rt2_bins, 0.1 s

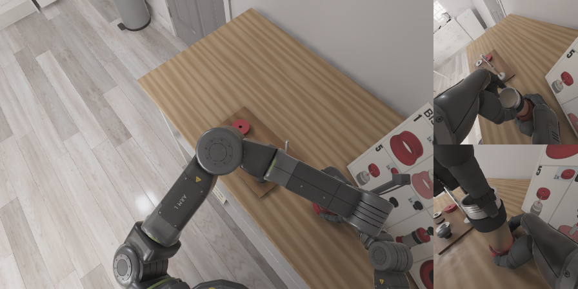R 555 126 882, -38 67 -64, 86 51 1, 57, tips 16 10 124, 24 80 126, 7 84 125, -10 43 56, -22 41 51. L 549 130 1002, 18 -1 -98, -6 -100 0, 29, tips 16 -15 124, 15 -75 125, 6 -44 71, -10 -40 63, -21 -39 57. Base. Camera 224 -10 1804, 16 47 -87, 84 -52 -13

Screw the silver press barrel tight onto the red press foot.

0 128 128 128 128 128 128 142 128 128 128 128 128 128 128 128 128 128 128 128 128 128 128 128 128 128 127 128 97 217 128 128 128 128 128 128 128 128 128 128 128 128 128 128 127 128 128 128
